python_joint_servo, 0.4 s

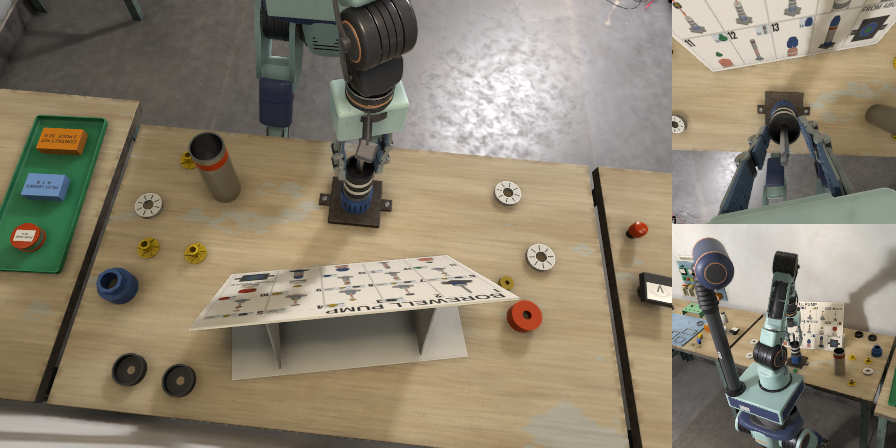R joints 11 26 30 123 -22 37 17, 411 102 149, 0 -1 -100, 30 -95 0, 51. Torso joints 367. Base. Camera 799 93 784, -40 -3 -92, -10 99 1
arm.servo_j([0.191, 0.450, 0.526, 2.147, -0.381, 0.641, 0.300])
arm.gripper.move(0.051)
torso.move(0.367)
base.move(0.000, 0.000, 0.000)

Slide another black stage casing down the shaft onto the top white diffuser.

arm.servo_j([0.187, 0.448, 0.523, 2.148, -0.379, 0.639, 0.308])
arm.gripper.move(0.067)
